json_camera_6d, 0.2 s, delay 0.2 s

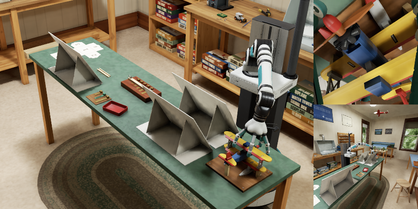R 452 207 2094, -21 90 37, -76 9 -64, 141, tips 0 -85 147, 89 -29 145, 46 61 148, -45 60 148, -89 -29 145. Base. Camera 1395, 0 -85 -53
{"arm": {"position": [0.452, 0.207, 2.094], "rotation": [0.615, 0.417, -0.669, -0.759, 0.086, -0.645], "gripper": 0.141, "thumb": [0.000, -0.085, 0.147], "index": [0.089, -0.029, 0.145], "middle": [0.046, 0.061, 0.148], "ring": [-0.045, 0.060, 0.148], "little": [-0.089, -0.029, 0.145]}, "base": [0.000, 0.000, 0.000]}

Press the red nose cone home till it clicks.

{"arm": {"position": [0.457, 0.195, 2.090], "rotation": [0.616, 0.418, -0.668, -0.759, 0.086, -0.646], "gripper": 0.146, "thumb": [0.000, -0.087, 0.146], "index": [0.089, -0.029, 0.145], "middle": [0.048, 0.063, 0.148], "ring": [-0.048, 0.062, 0.148], "little": [-0.089, -0.029, 0.145]}, "base": [0.000, 0.000, 0.000]}
